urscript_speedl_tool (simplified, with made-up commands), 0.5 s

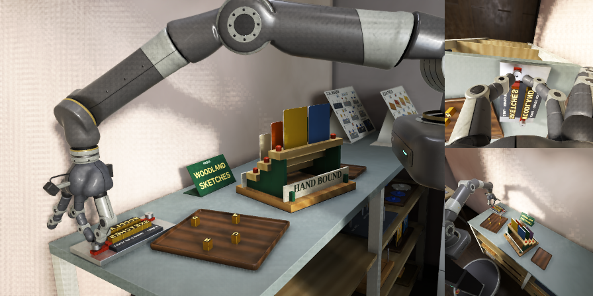R -312 359 803, -2 100 1, -82 -2 57, 14, tips 0 -19 176, 30 120 162, 0 17 178, -30 125 157. Base. Camera 1297, -1 21 98, 100 5 0

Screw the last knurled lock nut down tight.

speedl(in_tool([0.005, -0.003, -0.001, -0.01, 0.04, -1.96]), a=5)
rq_move(232)
set_thumb([0.000, 0.000, 0.000])
set_index([0.000, -0.005, 0.004])
set_middle([0.000, 0.000, 0.000])
set_ring([0.000, 0.000, 0.000])
set_base([0.000, 0.000, 0.000])
